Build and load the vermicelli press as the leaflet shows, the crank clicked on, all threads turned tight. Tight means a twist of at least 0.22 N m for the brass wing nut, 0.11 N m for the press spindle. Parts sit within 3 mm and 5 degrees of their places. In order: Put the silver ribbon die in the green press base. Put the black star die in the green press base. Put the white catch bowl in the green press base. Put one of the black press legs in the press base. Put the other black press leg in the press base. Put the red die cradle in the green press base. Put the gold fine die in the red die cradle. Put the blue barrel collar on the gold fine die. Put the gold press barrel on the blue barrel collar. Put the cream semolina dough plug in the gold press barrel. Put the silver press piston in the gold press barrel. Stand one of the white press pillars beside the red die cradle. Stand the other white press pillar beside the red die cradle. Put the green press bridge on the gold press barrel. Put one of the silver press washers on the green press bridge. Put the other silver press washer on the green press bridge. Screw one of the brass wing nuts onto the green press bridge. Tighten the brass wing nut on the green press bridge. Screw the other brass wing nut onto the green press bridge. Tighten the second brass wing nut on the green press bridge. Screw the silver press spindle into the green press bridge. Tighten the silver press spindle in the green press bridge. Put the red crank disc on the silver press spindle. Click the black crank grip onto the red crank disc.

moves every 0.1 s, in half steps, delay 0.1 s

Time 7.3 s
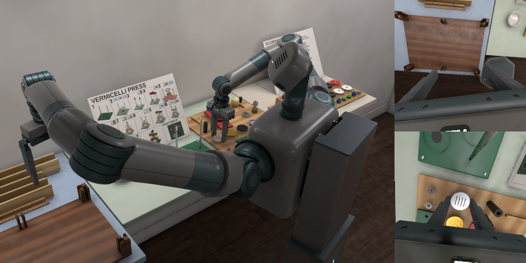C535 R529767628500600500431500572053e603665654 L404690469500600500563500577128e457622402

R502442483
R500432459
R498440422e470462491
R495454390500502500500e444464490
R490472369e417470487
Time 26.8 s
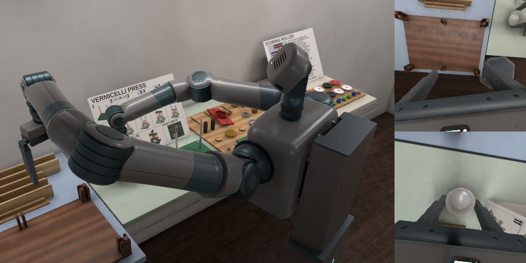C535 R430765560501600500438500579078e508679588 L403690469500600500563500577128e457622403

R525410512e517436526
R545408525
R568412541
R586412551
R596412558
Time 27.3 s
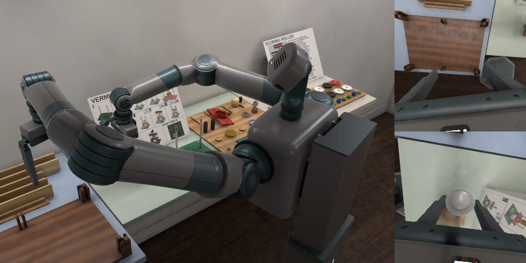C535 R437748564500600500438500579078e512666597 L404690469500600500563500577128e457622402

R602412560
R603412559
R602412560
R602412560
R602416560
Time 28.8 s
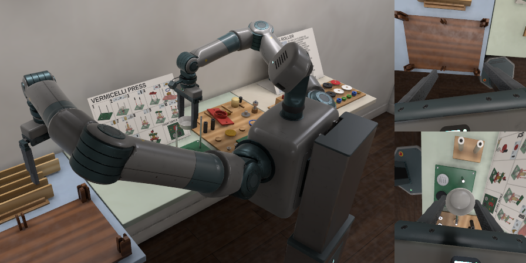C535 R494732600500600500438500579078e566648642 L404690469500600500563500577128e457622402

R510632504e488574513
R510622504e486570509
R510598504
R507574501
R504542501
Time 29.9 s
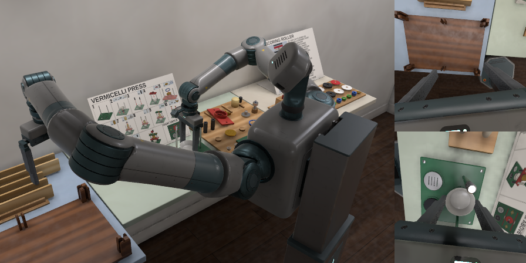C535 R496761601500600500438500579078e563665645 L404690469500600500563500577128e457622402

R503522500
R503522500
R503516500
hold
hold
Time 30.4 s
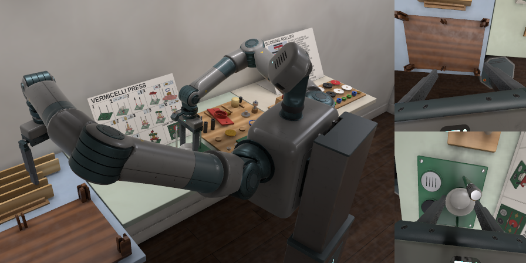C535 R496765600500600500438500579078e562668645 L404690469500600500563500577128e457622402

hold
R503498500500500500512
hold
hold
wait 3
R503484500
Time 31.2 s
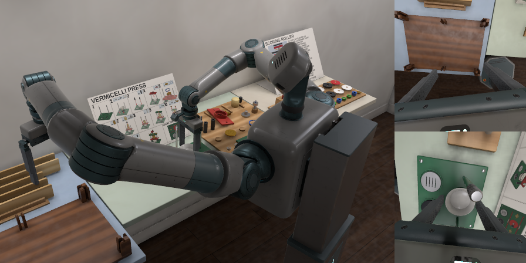C535 R496765600500600500438500579090e562668645 L404690469500600500563500577128e457622402

R503464500
R504436504
R506412508e518448501
R511392518e528440502
R515380528e538432503
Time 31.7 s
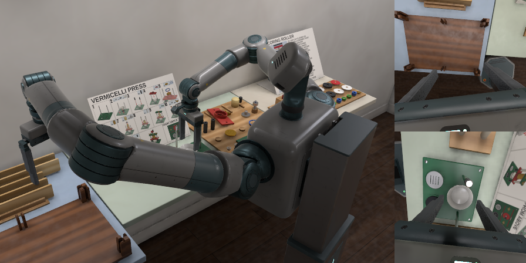C535 R496755601500600500438500579090e564663645 L404690469500600500563500577128e457622402

R519374536e548432503
R520374540500500500460
R523376546500500500460
R528386555500500500460
R538420578500500500487
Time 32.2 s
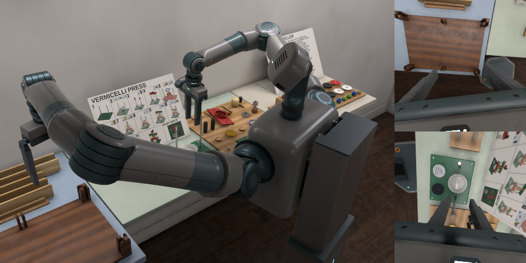C535 R499730609499600500438500579050e574650646 L404690469500600500563500577128e457622402

R545460596
R547514603
R546554598e558540523
R542584587e543550521
R539598579e535554518
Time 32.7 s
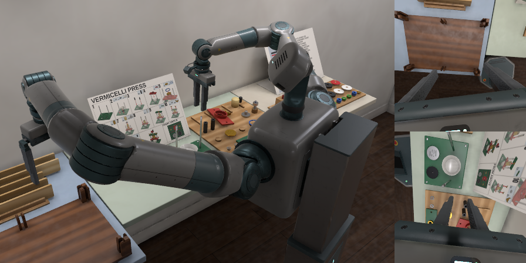C535 R507726626499600500438500579038e589650650 L404690469500600500563500577128e457622402

R534596572
R531592564
R526574551
R520554537
R512530522
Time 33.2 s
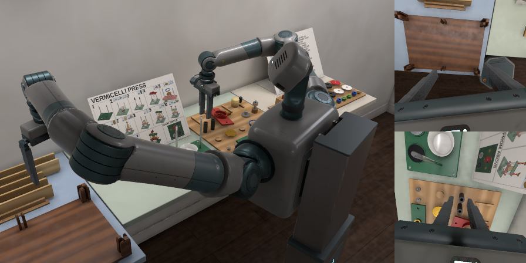C535 R514746641500600500438500579038e596661653 L404690470500600500563500577128e457622402

hold
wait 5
R501498499
hold
hold
R501510499
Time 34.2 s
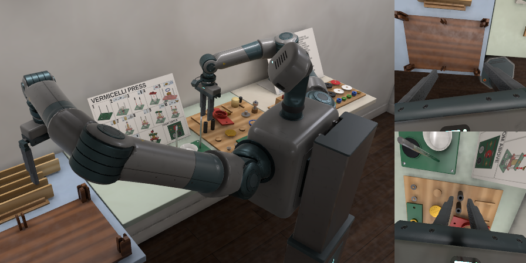C535 R514749643500600500438500579038e598663654 L404690469500600500563500577128e457622402

R501520499
R501534499
R500542500
R501540499
R501532499
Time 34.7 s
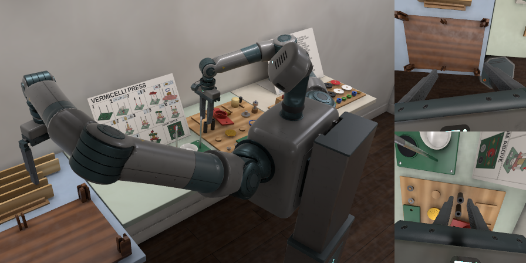C535 R514755643500600500438500579038e597666654 L404690469500600500563500577128e457622402

R503518500
hold
hold
R501498499500500500475
hold
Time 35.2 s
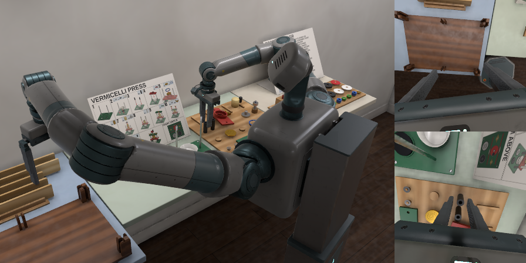C535 R514758643500600500438500579038e596668654 L404690469500600500563500577128e457622402

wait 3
R503498500500500500492
hold
hold
R503482500e499488499
R501464499e497478497
R498440496
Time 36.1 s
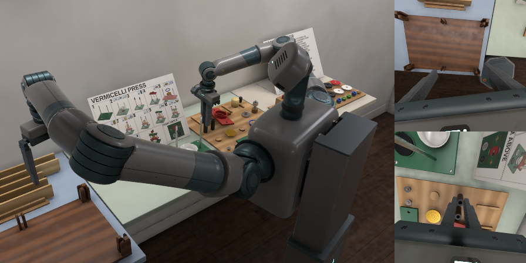C535 R514757643500600500438500579019e596668654 L404690470500600500563500577128e457622402

R495424487
R481416464
R468416441
R454418420
R446420408e427448476
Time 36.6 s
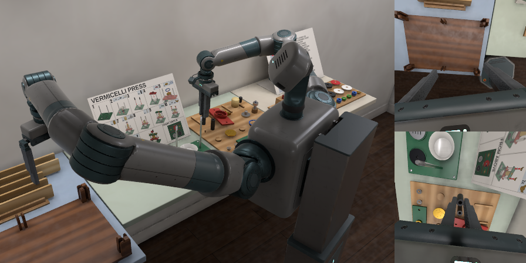C535 R511742637500600500438500579019e594660653 L404690470500600500563500577128e457622402

R445422401e421446471
R443420399e419444467
R444420398
R444420398
R443420399
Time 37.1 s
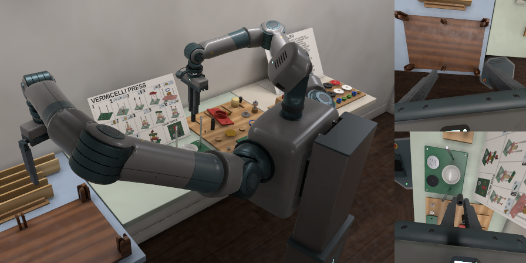C535 R498726617500600500438500579019e579649647 L404690469500600500563500577128e457622402

R443424399
R443434402e418454447
R446450405
R457472420
R467490438
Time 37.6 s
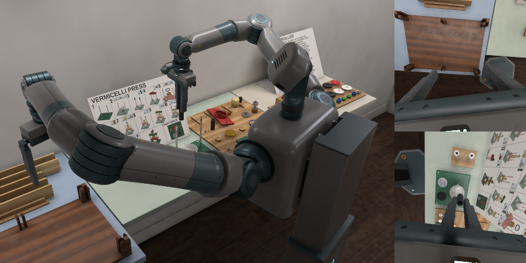C535 R486712597500600500438500579019e563639637 L404690469500600500563500577128e457622402

R481500464
R494500483
hold
hold
R503498500
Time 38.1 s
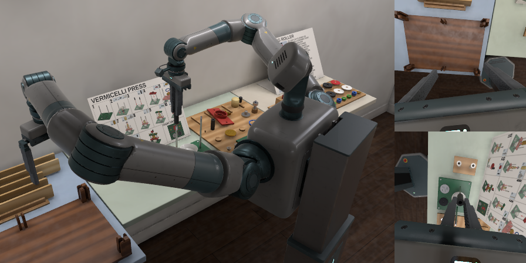C535 R483712590500600500438500579019e556638633 L404690469500600500563500577128e457622402

hold
R503504500
R504512501
R504518501
R504520501
R503522500
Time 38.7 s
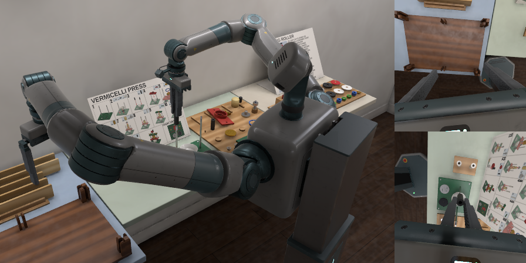C535 R483713590500600500438500579019e556639633 L404690469500600500563500577128e457622402

R503526500
R503532500
R503538500
R503546500
R503556500e489528503
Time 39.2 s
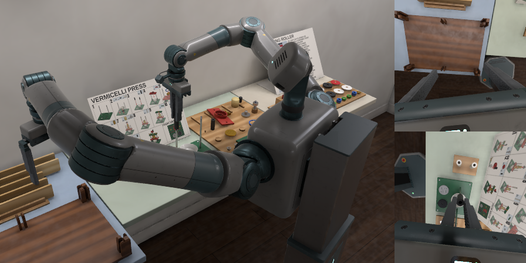C535 R483719590500600500438500579019e555642634 L404690469500600500563500577128e457622402

R503568500e487534505
R503576500e486540506
R503582500e485548508
R503586500e483550506
R503588500
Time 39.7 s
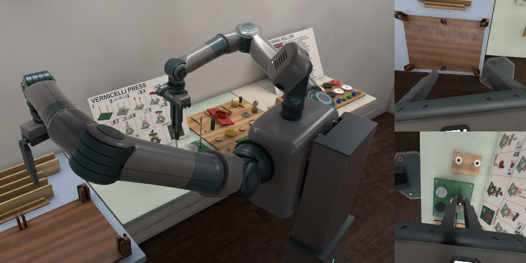C535 R483733590500600500438500579020e553649636 L404690469500600500563500577128e457622402

R503588500
R503584500
R503576500
R503560500
R503544500
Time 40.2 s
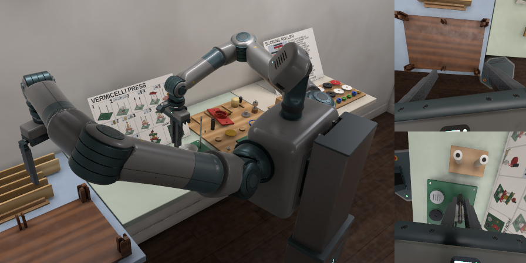C535 R483751590500600500438500579019e550659637 L404690469500600500563500577128e457622402

R503526500
hold
hold
R503500500
hold
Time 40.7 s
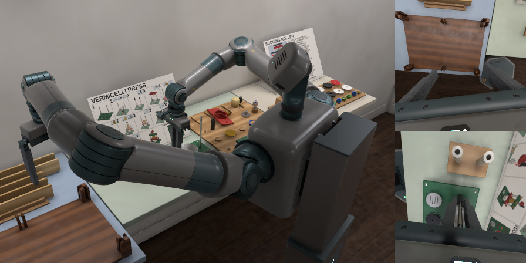C535 R483757590500600500438500579019e549663637 L404690469500600500563500577128e457622402

hold
R501498499500500500513
hold
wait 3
R503498500
hold
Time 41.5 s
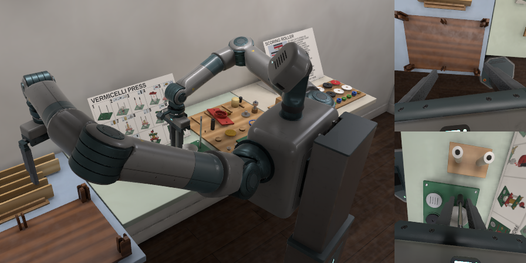C535 R483758590500600500438500579032e549663637 L404690469500600500563500577128e457622402

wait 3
R504498501
hold
hold
R503482500
R503464500
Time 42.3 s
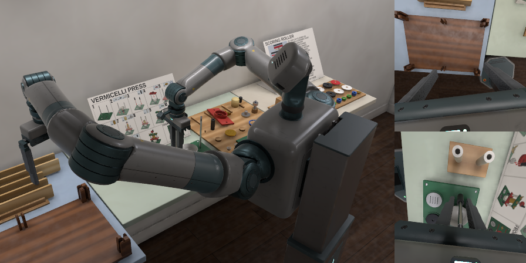C535 R483758591500600500438500579032e549663637 L404690469500600500563500577128e457622402

R503440500e508460497
R503422500
R503410500
R503406500
R503406500
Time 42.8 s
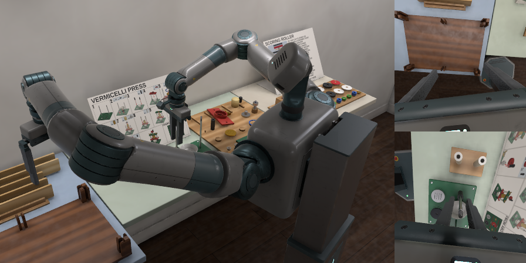C535 R483744590500600500438500579032e551655636 L404690469500600500563500577128e457622402

R501406501
R503404503
R507406507
R527422533
R547446564e565476527
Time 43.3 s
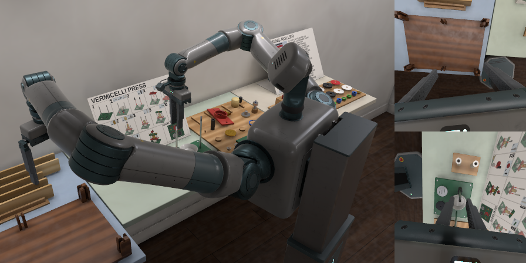C535 R483727591500600500438500579032e555646635 L404690469500600500563500577128e457622402

R565470592
R576490607500500500506
R580500614
R580508614
R579522612e599530539
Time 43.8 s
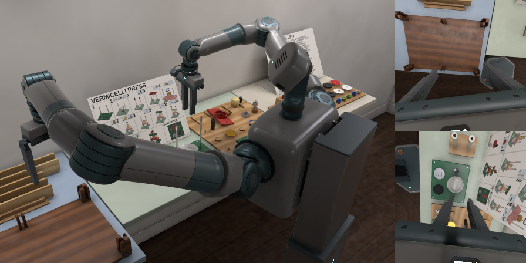C535 R496720610499600500438500579038e572644643 L404690470500600500563500577128e457622402

R577538608e594536534
R573558601e583544530
R568574595e578552528
R565584592e566554522
R562586589
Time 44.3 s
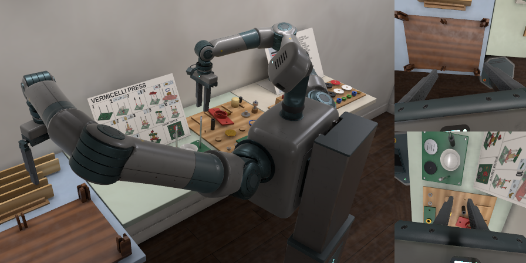C535 R511731632500600500438500578038e592652651 L404690469500600500563500577128e457622402

R559582584
R556576578
R545562563
R533546547
R522526526
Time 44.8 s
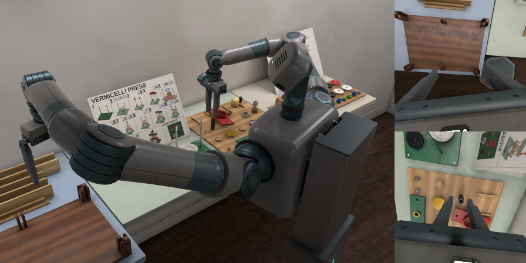C535 R522746648500600500438500579038e605662654 L404690470500600500563500577128e457622402

hold
hold
hold
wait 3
R499498499
hold
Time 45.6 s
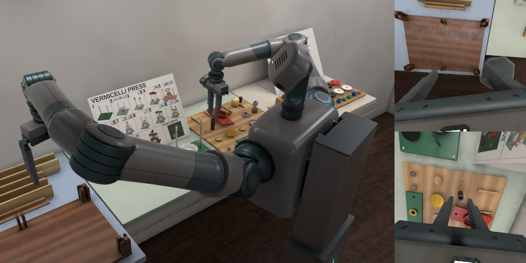C535 R523749650500600500438500579038e607664654 L404690470500600500563500577128e457622402

hold
hold
hold
R503510500
R503522500
R503536500
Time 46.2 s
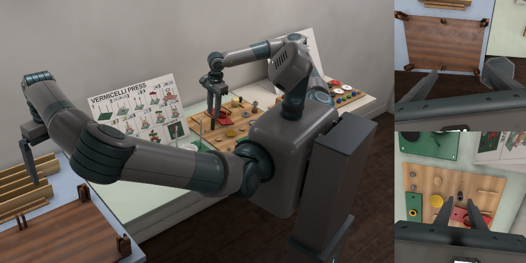C535 R523750650500600500438500579038e607664654 L404690469500600500563500577128e457622402

R501542499
R501538499
R501530499e489508501
R503518500
hold
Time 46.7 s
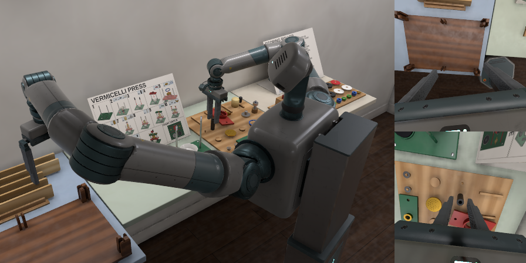C535 R523757650500600500438500579038e605668655 L404690470500600500563500577128e457622402

hold
R503498500500500500475
hold
hold
hold
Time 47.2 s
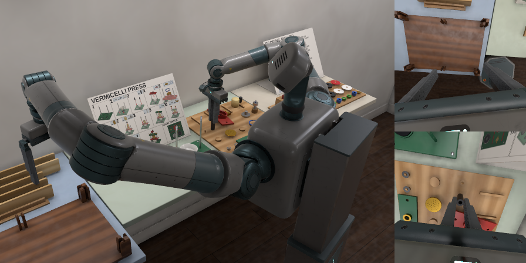C535 R523758650500600500438500579020e605668655 L404690469500600500563500577128e457623402

hold
R501498499500500500492
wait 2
R501484499
R501466499
R500442497
R500426492
R492414473
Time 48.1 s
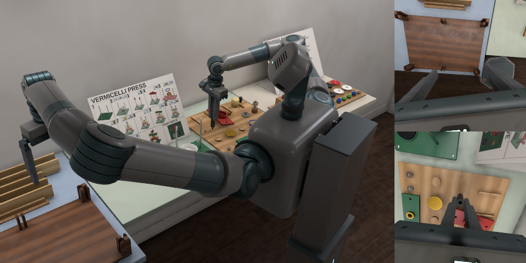C535 R523752650500600500438500579019e606666654 L404690470500600500563500577128e457623402

R485408451
R476404432e468448490
R472404418e463442488
R469402412
R469402409
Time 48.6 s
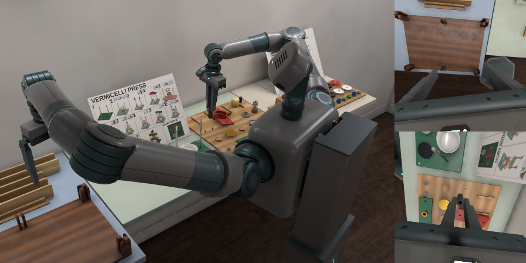C535 R519733639500600501438499579019e603657653 L404690470500600500563500577128e457622402

R470402411
R469404409
R469418409
R469436409e442450474
R475464423
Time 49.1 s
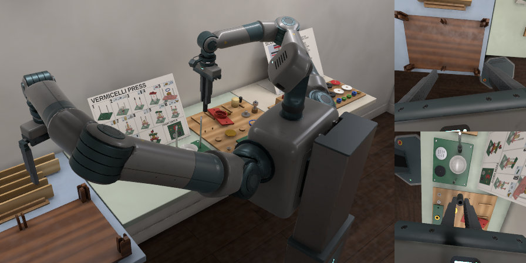C535 R512715620500600501438500579019e593645649 L404690469500600500563500577128e457622402

R482484440
R490498464
hold
hold
hold
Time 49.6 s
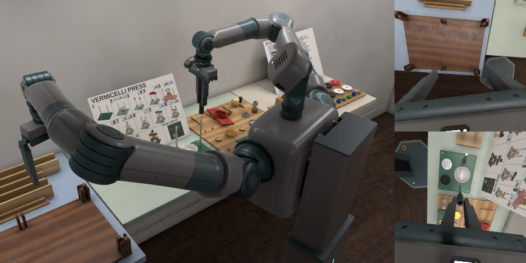C535 R508712610500600500438500579019e585640646 L404690469500600500563500577128e457622402

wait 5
R504498501
hold
hold
R503508500
R503516500
R503522500
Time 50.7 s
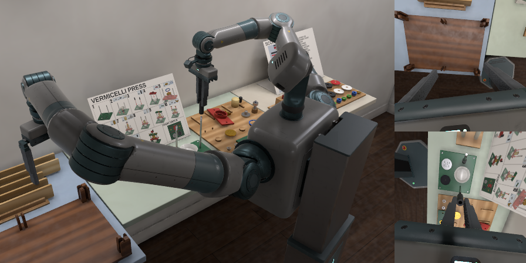C535 R508713610500600500438500579019e585640646 L404690469500600500563500577128e457622402

R503522500
R504524498
R504528498
R504534501
R503540500
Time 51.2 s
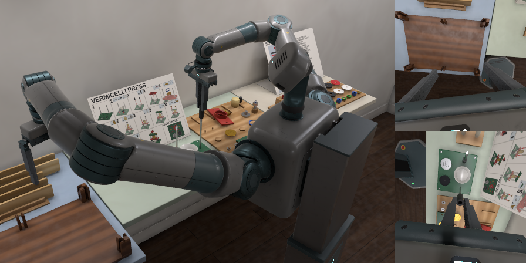C535 R508718610500600500438500579019e585643647 L404690469500600500563500577128e457622402

R503550500e492524506
R503562500e490528508
R503574500e489534509
R503582500e488542510
R503584500e486546509
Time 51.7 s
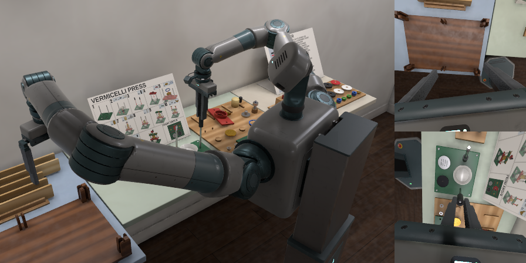C535 R508730610501600500438500579019e583648648 L404690469500600500563500577128e457622402

R503588500e486548509
R503588500e485548508
R503586500
R503578500
R503568500
